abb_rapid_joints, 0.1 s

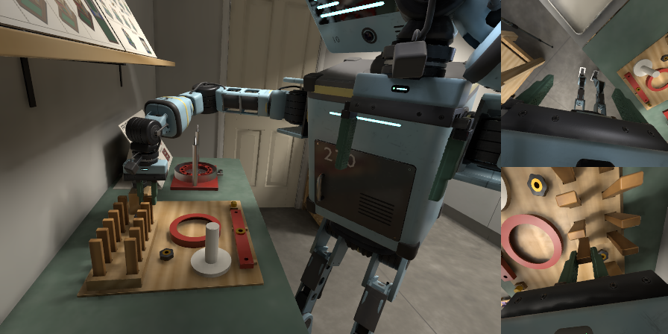R joints 107 66 -104 94 -91 76 -28, 473 -431 114, 0 0 -100, 83 -55 0, 23. L joints 116 36 -68 108 108 -114 78, 402 159 384, 0 0 -100, 0 -100 0, 110. Torso joints 479. Base. Camera 760 266 494, -67 -66 -34, -72 69 8
T_ROB_R: MoveAbsJ [106.9,66.2,-104.1,94.0,-90.7,76.4,-28.5], vmax, fine, tool0;
T_ROB_R: g_MoveTo 22.9;
T_ROB_L: MoveAbsJ [116.2,35.7,-67.5,108.0,107.6,-113.8,77.6], vmax, fine, tool0;
T_ROB_L: g_MoveTo 110.0;
Set_torso [479.2];
Set_base [0.0,0.0,0.0];

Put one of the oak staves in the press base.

T_ROB_R: MoveAbsJ [107.8,66.4,-103.5,94.5,-90.3,77.7,-28.3], vmax, fine, tool0;
T_ROB_R: g_MoveTo 0.0;
T_ROB_L: MoveAbsJ [116.2,35.7,-67.5,108.1,107.6,-113.8,77.7], vmax, fine, tool0;
